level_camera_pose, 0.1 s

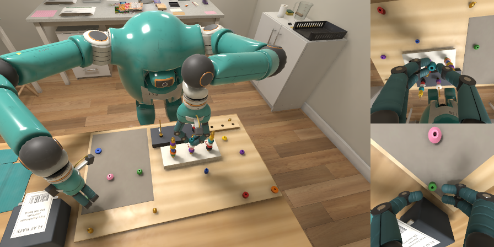R -286 577 215, 0 100 0, 86 0 -51, 33, tips 0 -26 130, 12 24 130, -12 24 131. L 41 451 349, 2 100 -1, -100 1 -8, 11, tips 0 16 146, 12 -12 147, -12 -13 147. Base. Camera 622, 4 74 67, 100 -5 0
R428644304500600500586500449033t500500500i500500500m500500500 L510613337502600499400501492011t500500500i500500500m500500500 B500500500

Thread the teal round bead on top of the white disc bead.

R429644304500600500586500449033 L507610347502600499400502492000t500496499i500504499m500502499
